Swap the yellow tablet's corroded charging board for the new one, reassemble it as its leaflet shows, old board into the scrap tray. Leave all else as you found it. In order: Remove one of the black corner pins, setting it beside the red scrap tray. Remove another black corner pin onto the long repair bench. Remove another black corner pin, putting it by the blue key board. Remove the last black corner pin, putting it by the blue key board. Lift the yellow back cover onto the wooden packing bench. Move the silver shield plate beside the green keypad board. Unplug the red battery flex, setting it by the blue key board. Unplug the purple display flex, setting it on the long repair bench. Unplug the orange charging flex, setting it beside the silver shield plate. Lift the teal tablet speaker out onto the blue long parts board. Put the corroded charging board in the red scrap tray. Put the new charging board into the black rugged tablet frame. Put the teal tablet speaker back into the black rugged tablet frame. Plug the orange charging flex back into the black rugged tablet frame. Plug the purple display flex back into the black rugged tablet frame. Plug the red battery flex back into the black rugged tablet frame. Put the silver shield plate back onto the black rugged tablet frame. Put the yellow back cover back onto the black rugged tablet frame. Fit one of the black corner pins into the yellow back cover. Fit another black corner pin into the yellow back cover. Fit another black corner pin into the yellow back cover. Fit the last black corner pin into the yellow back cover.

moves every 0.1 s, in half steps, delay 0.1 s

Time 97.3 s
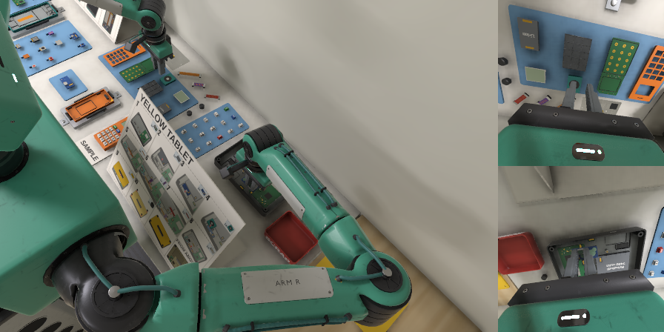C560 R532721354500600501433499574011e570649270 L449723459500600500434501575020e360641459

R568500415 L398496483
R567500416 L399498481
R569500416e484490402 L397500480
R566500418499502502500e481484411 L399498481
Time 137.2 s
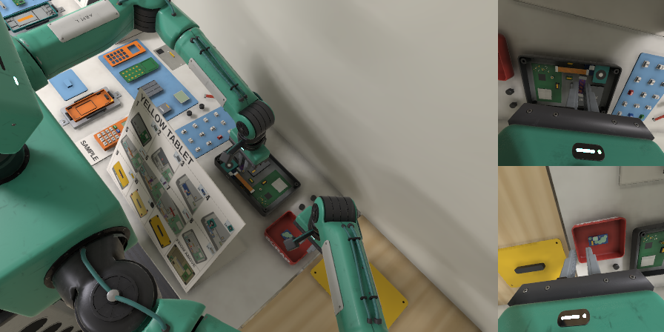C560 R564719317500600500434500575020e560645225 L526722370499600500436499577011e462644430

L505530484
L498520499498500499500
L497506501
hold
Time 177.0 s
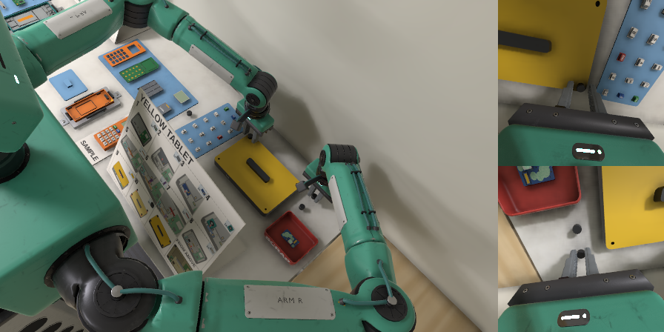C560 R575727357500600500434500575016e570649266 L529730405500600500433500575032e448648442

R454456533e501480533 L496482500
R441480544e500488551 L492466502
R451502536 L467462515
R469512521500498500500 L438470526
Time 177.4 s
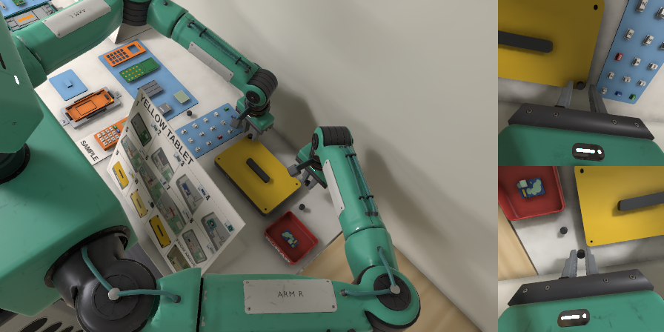C560 R565721365500600500434500575016e570647273 L526725406500600500434500575032e445644444

R486510508 L418482535e428484545
L406494539e417486545
L400498542e414490542
L400500542e409496539
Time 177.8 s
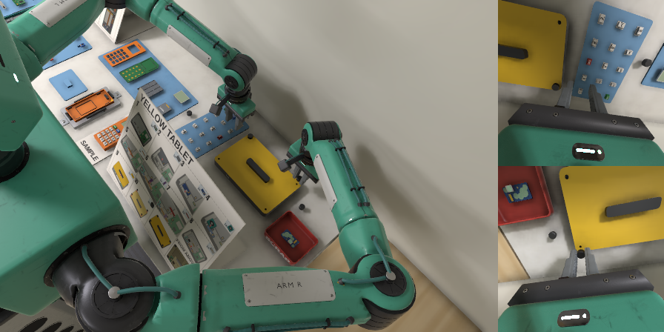C560 R563722366500600500433500574016e570647275 L507723414501600500434500575032e428641454

L400498542e405496534
L404500540e406492528
L410506537
R498498499 L425510532
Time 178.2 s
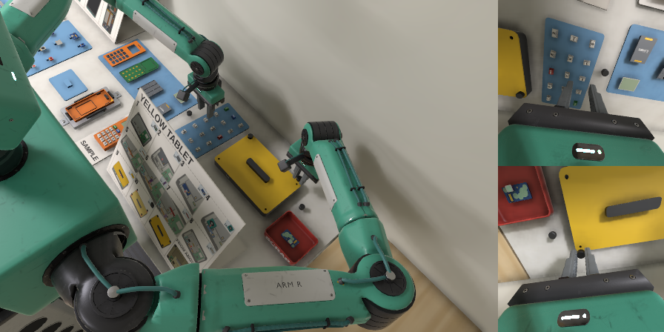C560 R563722366500600500433500574016e570647275 L489723422501600500434500575032e407640461

L451522519
L478532505
L496522500
L500508500
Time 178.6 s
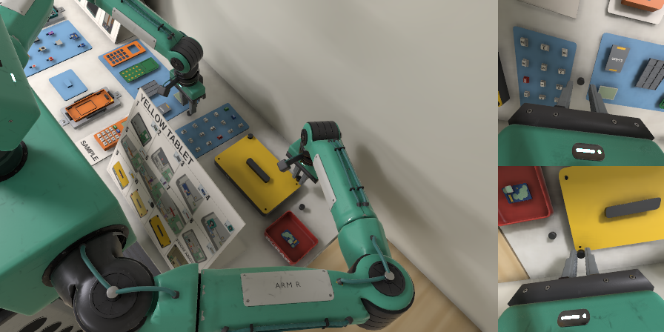C560 R563722366500600500433500574016e570647275 L480728426500600500434500575032e401643462

hold
hold
hold
hold
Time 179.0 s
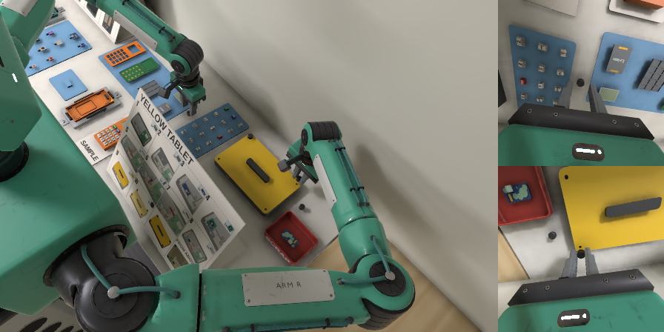C560 R563722366500600500433500574016e570647275 L480729426500600500433500575032e401643462

L499498497
R501498498 L500498496
hold
hold
hold
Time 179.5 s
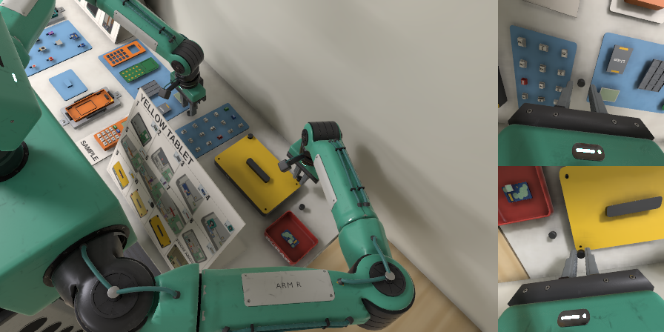C560 R563722366500600500433500574016e570647275 L481729425500600500433500575032e401643461

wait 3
R498508496 L500512500
R496516495 L499526502
R496518495 L497526501
R497516498500502500500 L498516499
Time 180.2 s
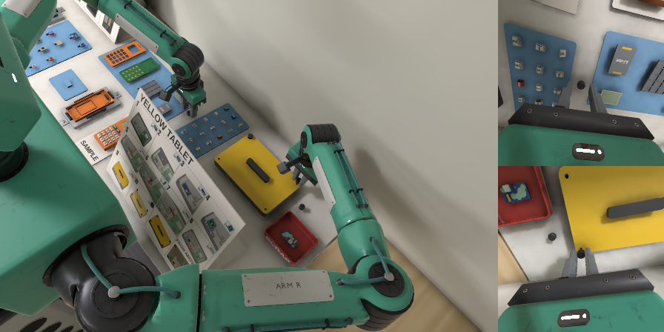C560 R563726365500600500433500574016e570649274 L481733426500600500434500575032e402645461

R498516499
R498516499 L498500499500500500468
R499522497
R499526497
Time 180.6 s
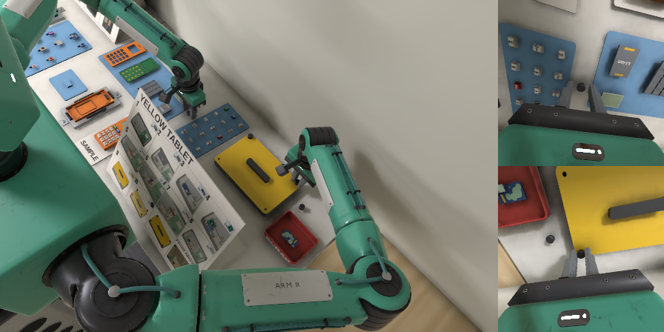C560 R563728365500600500434500575016e570650275 L480734426500600500434500575016e402645461

R499524497
hold
R498510496
R498504496
R498502496
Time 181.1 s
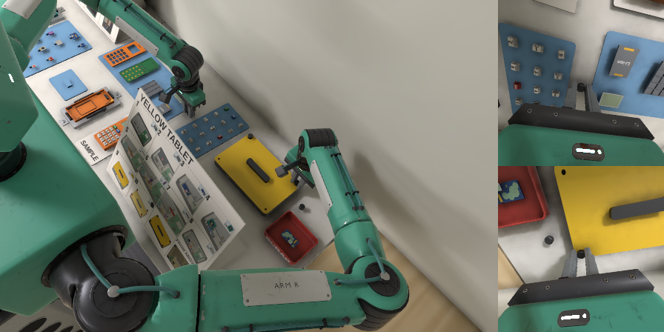C560 R563729365500600500434500575016e570651275 L481734426500600500434500575016e402645461

hold
hold
R498498499500500500500
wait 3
R498498499500500500516 L499482497
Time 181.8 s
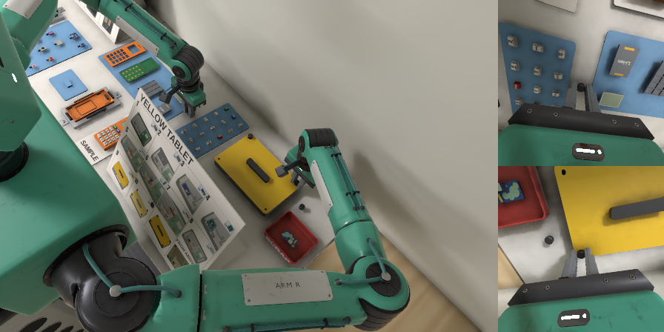C560 R563729365500600500434500575016e570651275 L481734426500600500434500575016e402645461

L500462496
L509444485
R499496497 L517436468
R499484497 L532450442e549478492
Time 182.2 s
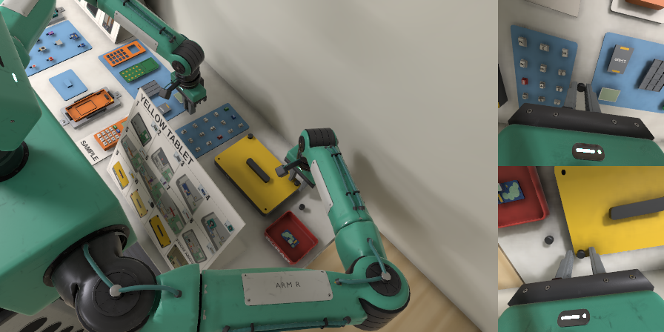C560 R563729365500600500434500575032e570651275 L482725424500600500433500575016e403641461

R501472491 L545474422e580490483
R505470468 L554490411e596498476
R512476442 L553496408e594506472
R514488427 L551498407e592510467
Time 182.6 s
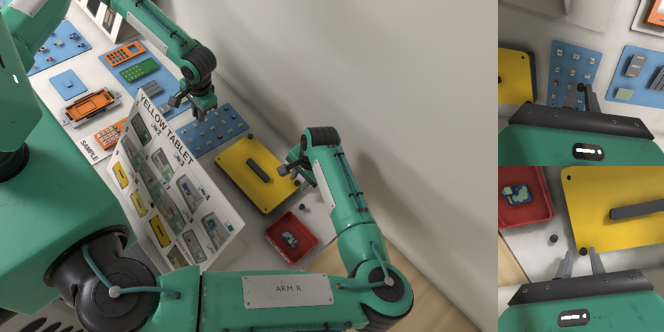C560 R564723361500600500434500575032e570648267 L492720407500600500434500575016e422640456

R513502428 L551498412e587510464
R508516451 L548498417e581506462
R502528478 L542502427e571510463
R499522495 L526512453e546516474
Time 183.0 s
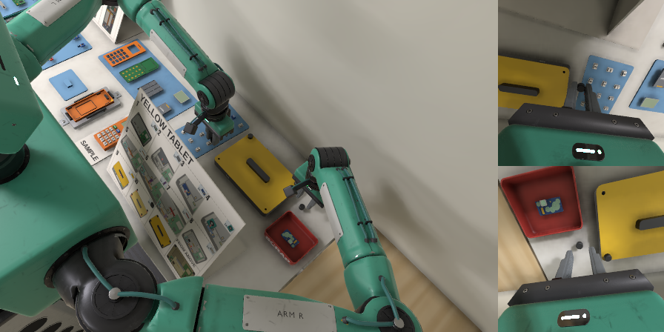C560 R566725348500600501434499575032e569648258 L503720388500600500434499575016e439641448

L512522477e526514483
L502514492e508512495
Le504504498
L497500501
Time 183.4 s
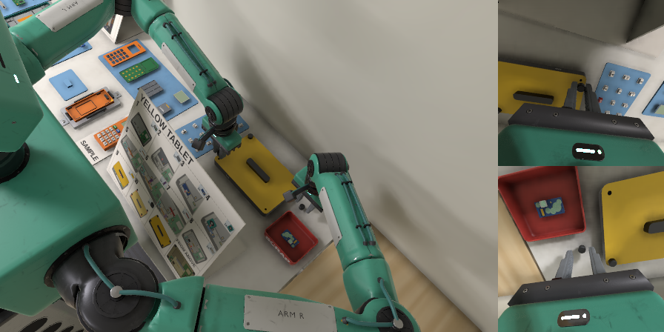C560 R567727348500600500434500575032e569649258 L506723384500600500433500575016e442643446

hold
hold
hold
R496496502 L496498500
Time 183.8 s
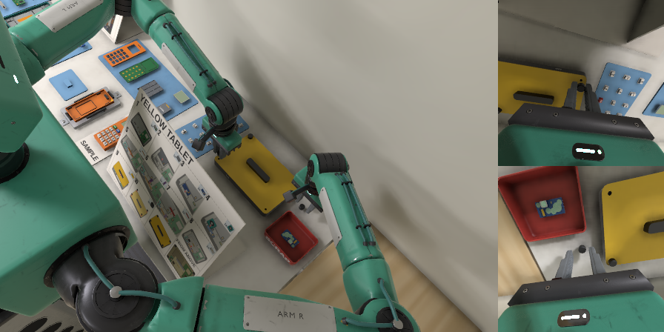C560 R567727348500600500434500575032e569649257 L506723384500600500434500575016e443643446

L495498501
R496498502
hold
hold
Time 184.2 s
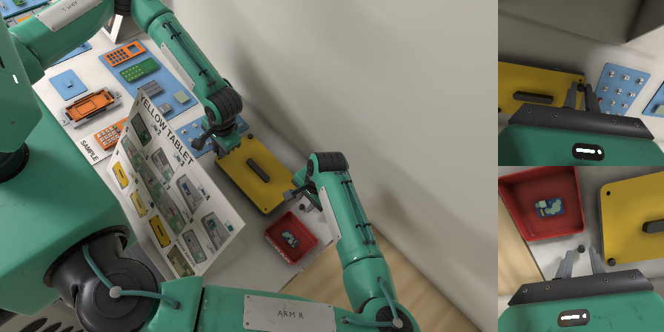C560 R566727349500600500434500575032e569649258 L506723384500600500434500575016e442643446

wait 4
R497512501 L498508499
R499524502 L497516498
R498524499 L497518498
R498516499 L497516498
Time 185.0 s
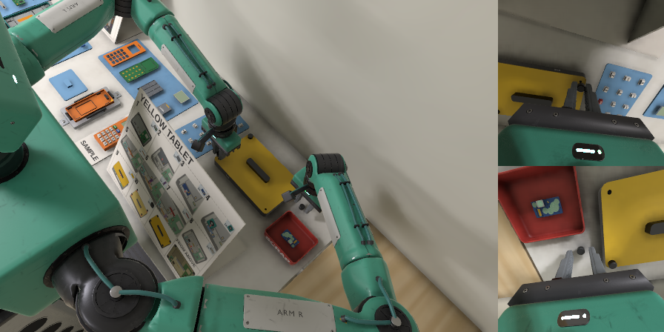C560 R566731349500600500434500575032e569651259 L506726384500600500434500575016e443645446

L498516499
R497500501500500500468 L498516499
L497520501
L497526501
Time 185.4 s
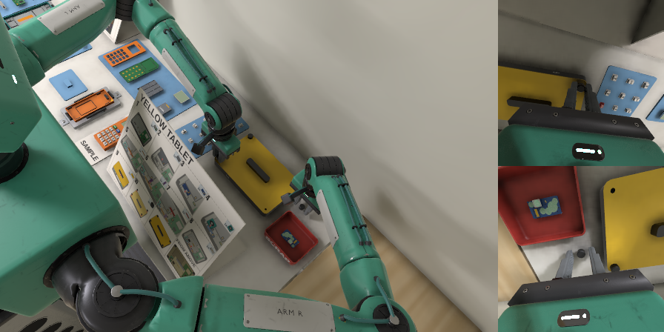C560 R566732349500600500434500575016e569652259 L506728383500600500434500575016e443647446

L497524501
L497514501
L497508501
L497502501
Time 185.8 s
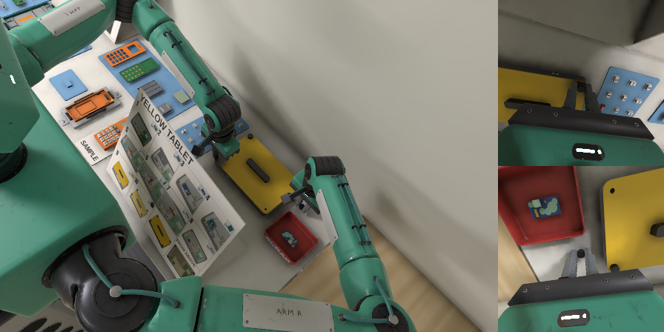C560 R566732349500600500434500575016e569652259 L506730383500600500434500575016e443647445

L497500501
hold
hold
R498482499 L497500501500500500516
R496462500
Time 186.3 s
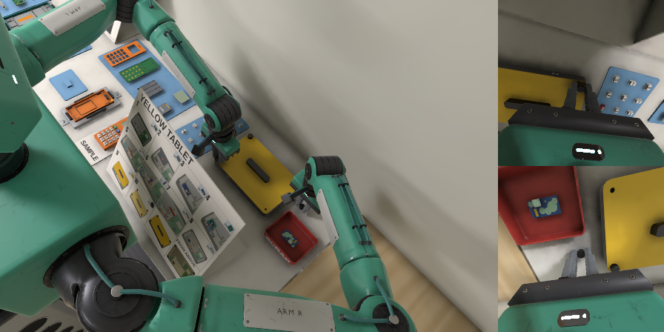C560 R566732349500600500434500575016e569651259 L506730383500600500434500575017e443647446

R480444498
R459438494 L497496501
R432456489e501476498 L497482501
R409476487e500490507 L495466504
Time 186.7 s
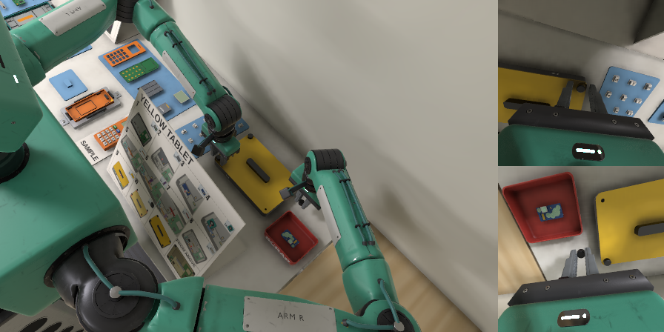C560 R561721348500600501434500575016e569646256 L506729384500600500434500575032e443647446

R406492485e500502512 L488454521
R413500485e501506510 L477450542500500500540
R438508491 L466452564500500500540
R465514495 L459458576500500500540e427470535
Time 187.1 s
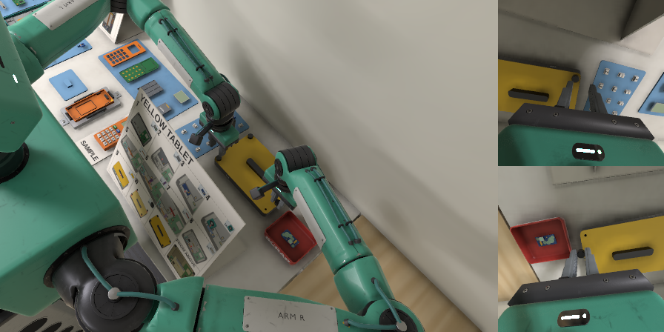C560 R541721345500600500434500575016e570647258 L501719392500600500434500575061e434641451

R484510500 L458460582
R494504499 L458460582
L459462576
L464466567
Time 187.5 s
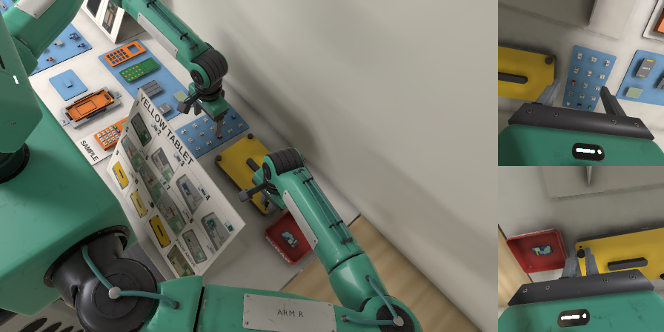C560 R539722345500600500434500575016e570648258 L494711407500600500434500575080e417635458

L472476553e451486512
L480482537
L490490517
hold
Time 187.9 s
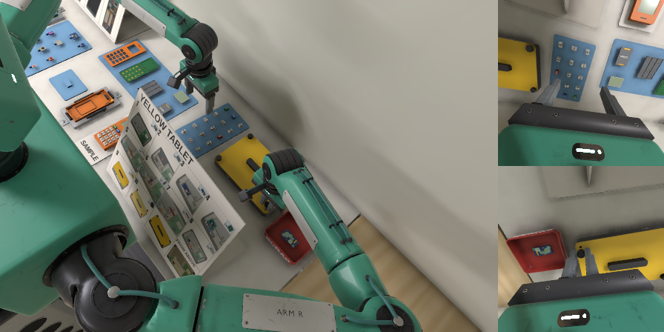C560 R539722345500600500434500575016e569648258 L489706418500600500434500575080e408633460

hold
hold
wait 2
R499498497
hold
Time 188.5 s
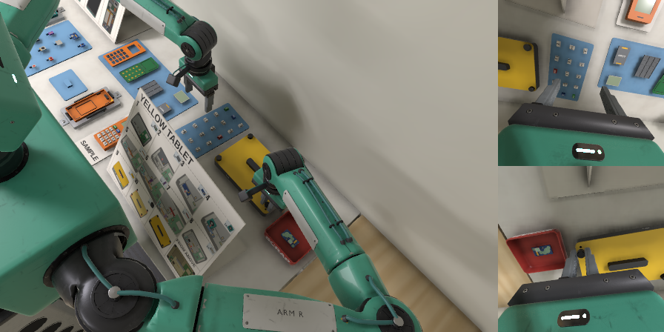C560 R539722344500600500434500575016e569648258 L489706418500600500433500575080e408633460

hold
hold
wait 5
R498508499
R497516501
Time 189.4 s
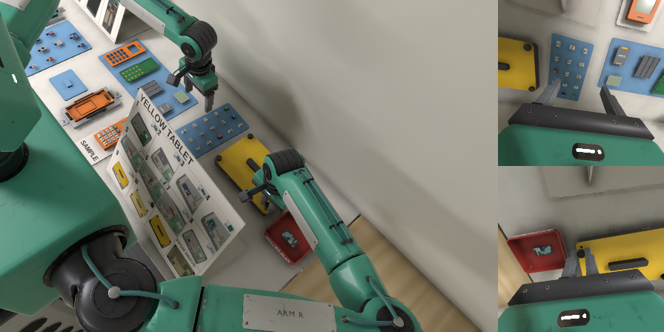C560 R540723344500600500434500575016e569648258 L489706418500600500433500575080e408633460

R497518501
R498516499
R498516499
R498518499
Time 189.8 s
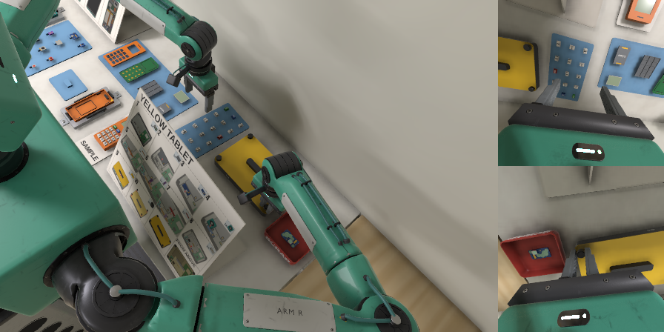C560 R540727344500600500434500575016e569650259 L489706417500600500433500575080e408633460

R498522499
R498528499
R498522499
hold
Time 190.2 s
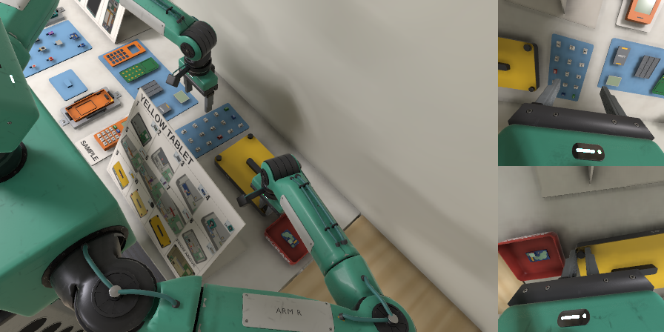C560 R540729344500600500434500575016e569652259 L489706417500600500433500575080e409633460

R498508499
R498502499
R498500499
hold
hold
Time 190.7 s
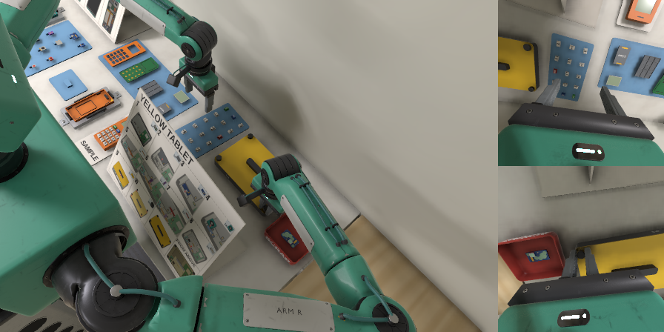C560 R540729344500600500434500575016e569652259 L489707418500600500433500575080e408633460

hold
R498500499500500500516
hold
hold
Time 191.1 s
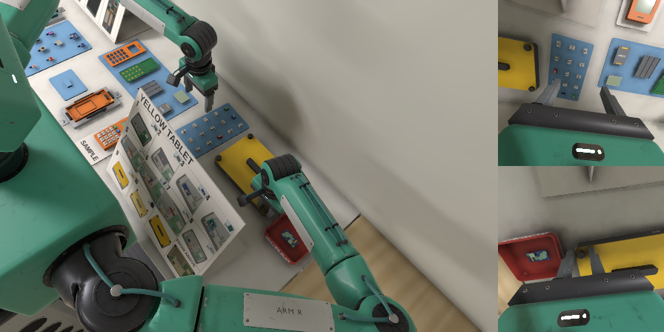C560 R540729344500600500434500575032e569652259 L489706418500600500433500575080e408633460

hold
R498496499
R498482499
R502466497
R516456482e498476480
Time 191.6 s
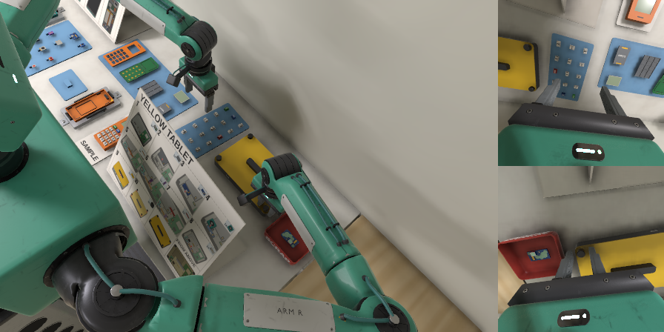C560 R540725344500600500434500575032e569650258 L489706418500600500433500575080e408633460

R529454464500500500540e495470457
R543456449500500500540 L499498497
R554458437500500500540
R559458433500500500527
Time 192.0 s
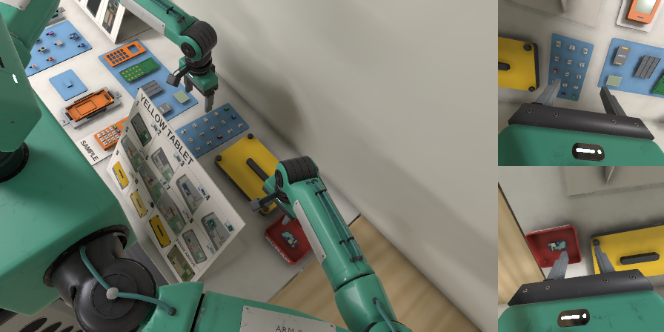C560 R549717334500600500434500575072e567645244 L489706417500600500434500575080e409633460

R558458435
R551462439
R545468448
R536474459e483488459
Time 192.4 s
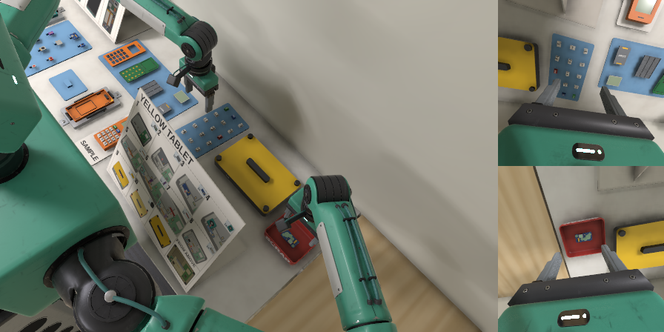C560 R560709321500600500434500575080e562643228 L489706417500600500433500575080e409633460

R525482471
R512490484
hold
hold
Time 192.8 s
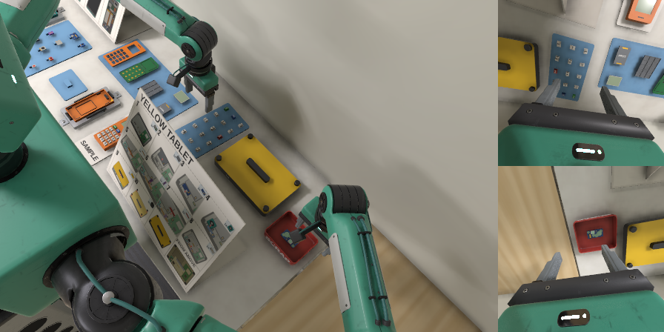C560 R564706317500600500434500575080e560641224 L489706417500600500433500575080e409633460

hold
hold
hold
hold
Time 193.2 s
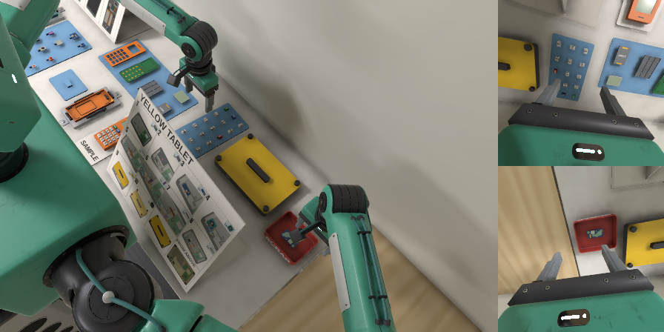C560 R564706317500600500434500575080e560641224 L489706417500600500433500575080e409633460

hold
hold
hold
hold
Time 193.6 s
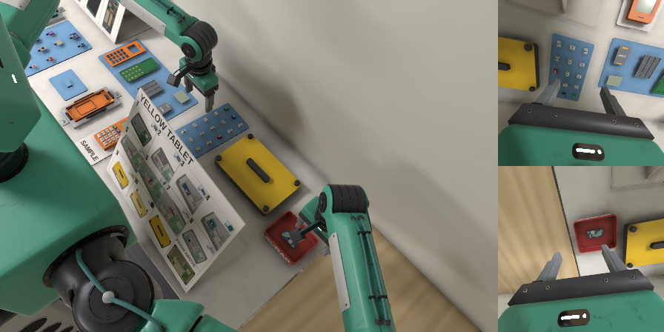C560 R564706317500600500434500575080e560641224 L489706417500600500433500575080e409633460

done
